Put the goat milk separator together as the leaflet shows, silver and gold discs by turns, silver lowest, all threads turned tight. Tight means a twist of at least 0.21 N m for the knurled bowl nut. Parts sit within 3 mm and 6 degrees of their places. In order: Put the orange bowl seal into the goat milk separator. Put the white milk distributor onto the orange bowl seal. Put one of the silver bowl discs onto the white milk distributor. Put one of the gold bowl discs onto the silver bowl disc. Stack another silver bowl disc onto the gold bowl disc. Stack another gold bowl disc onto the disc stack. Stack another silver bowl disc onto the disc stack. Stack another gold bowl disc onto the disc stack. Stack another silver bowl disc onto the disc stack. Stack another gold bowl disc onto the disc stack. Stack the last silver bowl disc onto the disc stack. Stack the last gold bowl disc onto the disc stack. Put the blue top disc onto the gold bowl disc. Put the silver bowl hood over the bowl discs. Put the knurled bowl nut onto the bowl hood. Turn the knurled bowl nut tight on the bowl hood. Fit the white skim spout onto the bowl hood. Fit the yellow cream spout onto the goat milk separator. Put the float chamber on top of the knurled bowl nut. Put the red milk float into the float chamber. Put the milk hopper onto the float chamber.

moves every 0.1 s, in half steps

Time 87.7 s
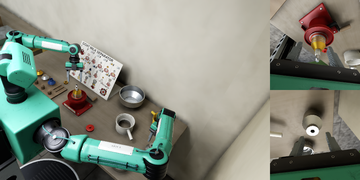C543 R570770426484597480580500440058e549694351 L432753525506591458599500514071e338703549

L403522573e415510481
L394534571e410510476
L392538569
L394536567502500500500
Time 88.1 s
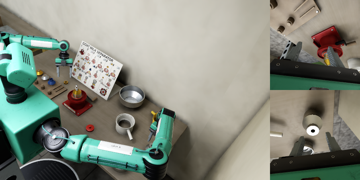C543 R569770426484597480580500440058e549694351 L411760540506590458599500514071e319704544

L392540565
L392538565
L392538565
L393538563
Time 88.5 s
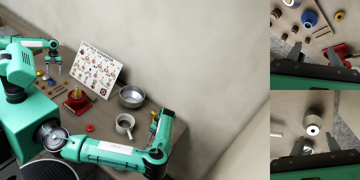C543 R569770426484597479580500440058e549694351 L388768554506591458599500514071e303708536

L395540560e456500474
L402546555
L416548548
L446544531
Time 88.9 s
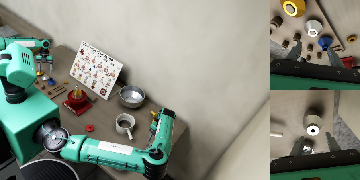C543 R569770426484597479580500440058e549694351 L369778565506591458599500514071e295708531

L472534516
L492520503
hold
hold
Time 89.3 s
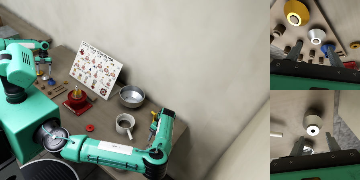C543 R569770426484597479580500440058e549694351 L367782566506591458599500514071e295709531

hold
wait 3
L502496498
hold
L502498498
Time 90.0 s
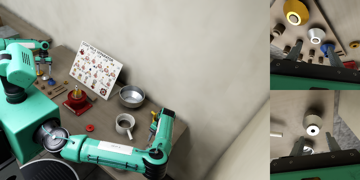C543 R569770426484597479580500440058e549694351 L367782566506591458599500514071e295709531

hold
hold
L498508498
L498520498
L498532498
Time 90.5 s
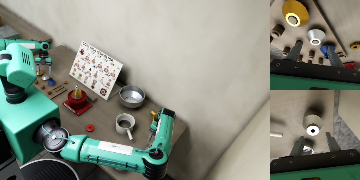C543 R569770426484597479580500440058e549694351 L367784566506591458599500514071e295710531

L500538498
L498534498
L498524498
L500512498
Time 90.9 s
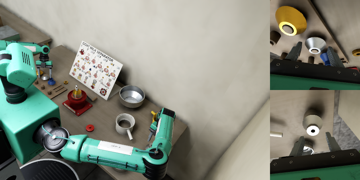C543 R569770426484597479580500440058e549694351 L367791566506591458599500514071e297712532

L500504498
hold
L500500498500500500483
hold
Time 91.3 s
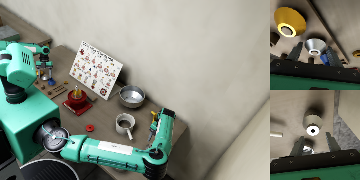C543 R569770426484597479580500440058e549694351 L367792566506591458599500514056e297712532

hold
hold
L500498500500500498497
hold
L498498498500500500500
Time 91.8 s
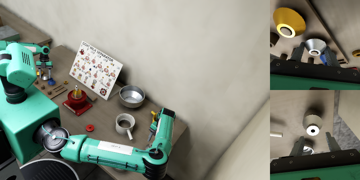C543 R569770426484597479580500440058e549694351 L367792566506591458599500514056e297712532

hold
hold
L500482498
L502462498
L511432490
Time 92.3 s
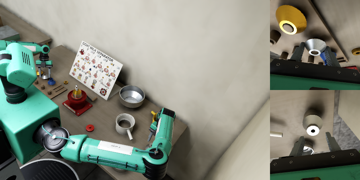C543 R569770426484597479580500440058e549694351 L367788566506591458599500514056e296711531

L525412478
L547404461e505478505
L568406447e516478512
L580412435e527482521
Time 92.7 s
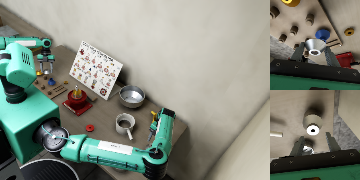C543 R569770426484597479580500440058e549694351 L377769559506591459599500514056e296707532

L586420430
L589426428
L591432425
L595440425
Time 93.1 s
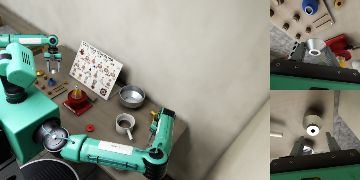C543 R569770426484597479580500440058e549694351 L395754544506591459599500514056e304704537

L597446423e573480537
L598452420e579476536
L598456420e589476535
L600466418e597480531
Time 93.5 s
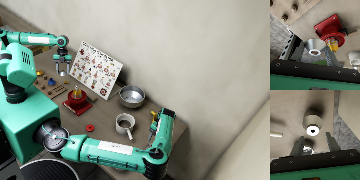C543 R569770426484597479580500440058e549694351 L416744528506591458599500514056e321700544

L602476418e607480528
L597496423
L586510430
L556526452
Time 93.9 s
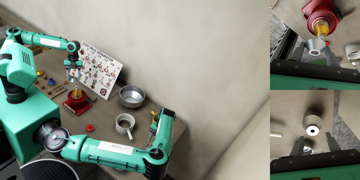C543 R570770426484597479580500440058e549694351 L437742512505591458599500514056e342697549

L527528476
L507520493
hold
hold
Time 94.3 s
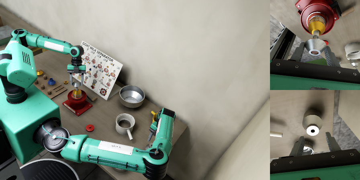C543 R569770426484597479580500440058e549694351 L441746509506591458599500514056e347699549

hold
hold
L496498501
L494498501
hold
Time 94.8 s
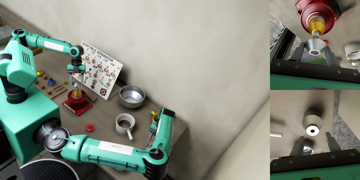C543 R570770426484597479580500440058e549694351 L441746509506591458599500514056e346699549

hold
hold
L496516501
L496536501
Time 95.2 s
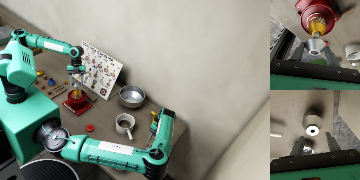C543 R570770426484597479580500440058e549694351 L441749509506591458599500514056e346699549

L498554498
L498564498
L498558498e504524501
L498542500e504514501
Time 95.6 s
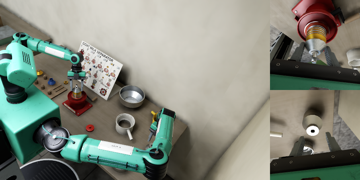C543 R570770426484597479580500440058e549694351 L441761509506591458599500514056e346705550

L498522500
L498510498500500500512
hold
hold
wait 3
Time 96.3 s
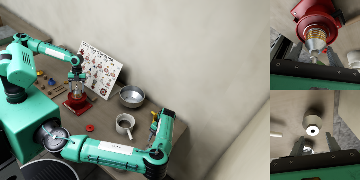C543 R570770426484597479580500440058e549694351 L441763509506591458599500514068e346706550

L495486511
L493470523
L493452537
L486444548
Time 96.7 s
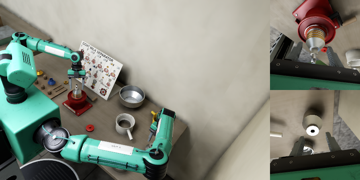C543 R570770426484597479580500440058e549694351 L440758514506591458599500514068e345704550

L466458561
L442482568500500500503
L417510574e423504486
L401528576e411508480
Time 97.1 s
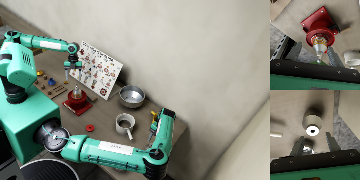C543 R570770426484597479580500440058e549694351 L429753527506590458599500514071e333703548

L393538575e410514476
L395540573e418516473
L394540571e424510472
L392542569
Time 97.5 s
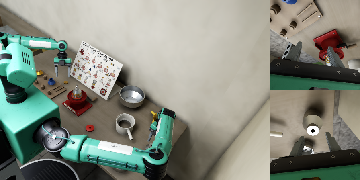C543 R569770426484597479580500440058e549694351 L407762543506590458599500514071e314705542

L392540569
L392540569
L392538567
L390536567
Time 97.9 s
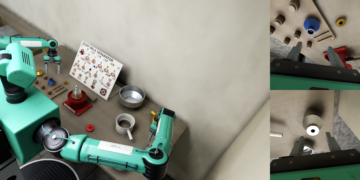C543 R569770426484597479580500440058e549694351 L384770558506590458599500514071e301708535

L390536567
L392534567
L397532562e482500488
L407528557e489496491
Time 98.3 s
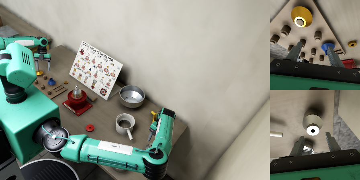C543 R569770426484597479580500440058e549694351 L362778572506590458599500514071e294709530

L431522541
L457516524
L481508511
hold
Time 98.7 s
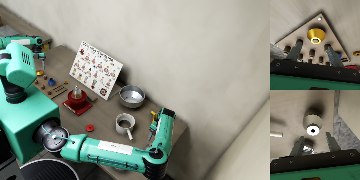C543 R569770426484597479580500440058e549694351 L351782578506590458599500514071e293709529

L500498498
hold
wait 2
L502498498
L501496496
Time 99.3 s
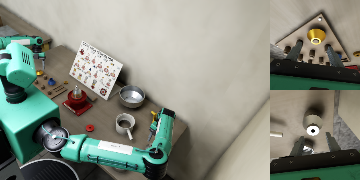C543 R569770426484597479580500440058e549694351 L351782578506591458599500514071e293709529

hold
L500498498
hold
hold
L500508498
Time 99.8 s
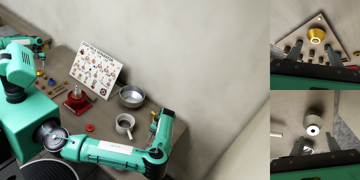C543 R569770426484597479580500440058e549694351 L351782578506591458599500514071e293709529

L499518496
L497532496
L498538498
L498534498
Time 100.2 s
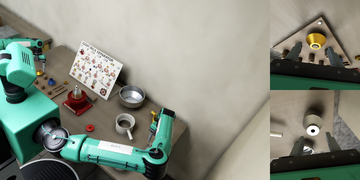C543 R569770426484597479580500440058e549694351 L351788578506591458599500514071e294710530

L500524498
L500512498
L500504498
L500500498
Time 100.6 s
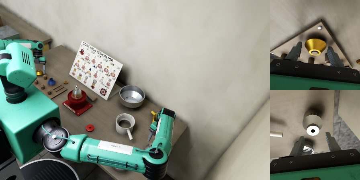C543 R569770426484597479580500440058e549694351 L351792578506591458599500514071e295711531

L500498498500500500483
hold
hold
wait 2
L500498498502500500497
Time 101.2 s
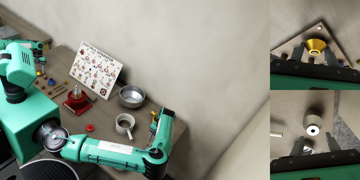C543 R569770426484597479580500440058e549694351 L351792578506590458599500514056e295711531

hold
hold
L500480498
L502458498
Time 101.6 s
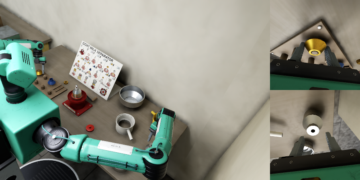C543 R569770426484597479580500440058e549694351 L351790578506591458599500514056e295711530

L516434486
L535418471
L562416449
L586420432
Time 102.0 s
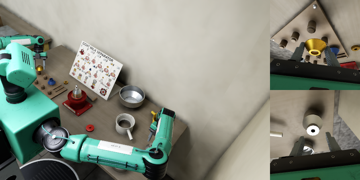C543 R569770426484597479580500440058e549694351 L358775572506591459599500514056e292708529

L599428422e516486516
L600432420e527486521
L602434420e536488528
L602438418e544488528
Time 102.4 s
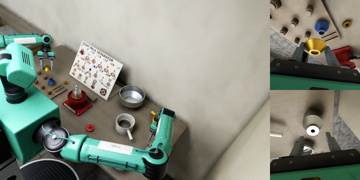C543 R569770426484597479580500440058e549694351 L380761556505591459599500513056e296706532

L602440418e553484533
L604440418
L604440418
L604442418
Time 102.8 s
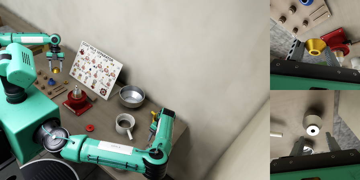C543 R569770426484597479580500440058e549694351 L401749539505591459599500513056e308702539

L604446418e590478538
L606450417e598470535
L608458415
L606472415
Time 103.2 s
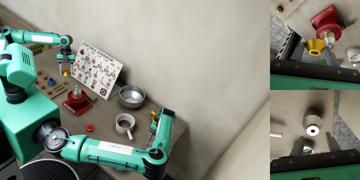C543 R569770426484597479580500440058e549694351 L424738522505591459599500513056e329697546

L593502425
L575530440
L544546464e551512507
L516544486
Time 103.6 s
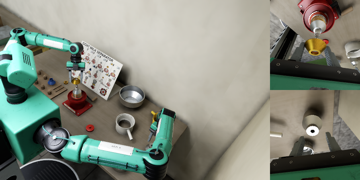C543 R570770426484597479580500440058e549694351 L441743509505591459599500513056e346697549

L500526498
hold
L498500500
hold
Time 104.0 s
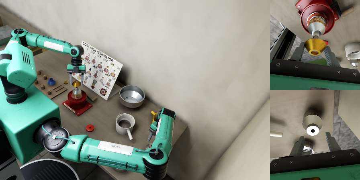C543 R570770426484597479580500440058e549694351 L441746509506591458599500514056e347698549

hold
hold
L494500501
hold
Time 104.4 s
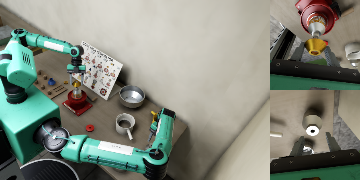C543 R570770426484597479580500440058e549694351 L441746509506591458599500514056e346698549

hold
hold
L496514501
L496532501
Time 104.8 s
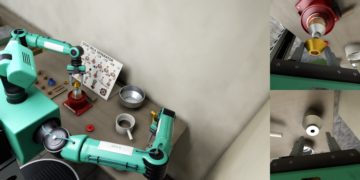C543 R570770426484597479580500440058e549694351 L441749509506591459599500514056e346699549

L498552498
L498560498
L498554498
L498538500
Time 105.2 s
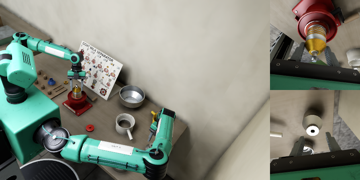C543 R570770426484597479580500440058e549694351 L441760509506591458599500513056e346705550

L498520500
L496508501500500500512
L498502498
L498500498
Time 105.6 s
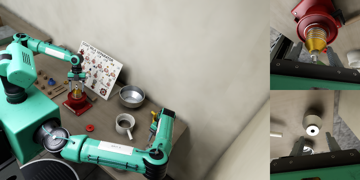C543 R570770426484597479580500440058e549694351 L441762509505591458599500513068e346706550

hold
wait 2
L495484511
L493468525
Re501498506 L491448541e488474498
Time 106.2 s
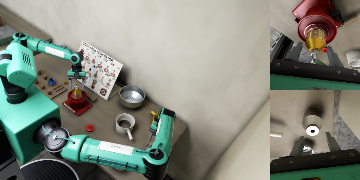C543 R570770426484597479580500440058e549694351 L440759512506591458599500513068e345705550

L485440554
L458458566
L427488576500500500503
L401520578
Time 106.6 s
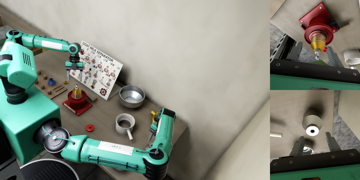C543 R570770426484597480580501440058e549694351 L432751525506591458599500514070e336702548

L391542573e404514476
L388558567
L390562565
L389568561
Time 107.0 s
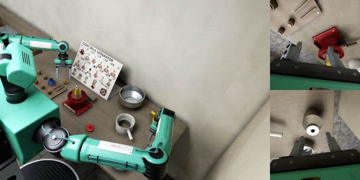C543 R569770426484597479580500440058e549693351 L409762540506591458599500514071e316706542

L391568559
L396568554
L406566549
L432552535e472502484
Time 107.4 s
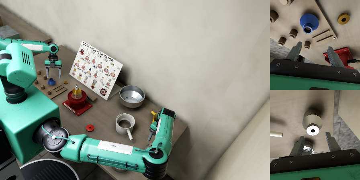C543 R569770426484597479580500440058e549693351 L388777552506591458599500514071e302710535

L458536522
L483516508
hold
L500498498500500500500
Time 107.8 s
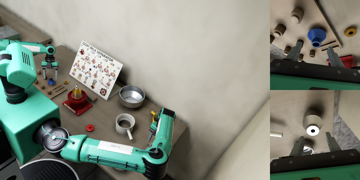C543 R569770426484597479580500440058e549693351 L382782555506591458599500514071e300710534

L500498498
L500500498
L500508498
L500518498
L500532498
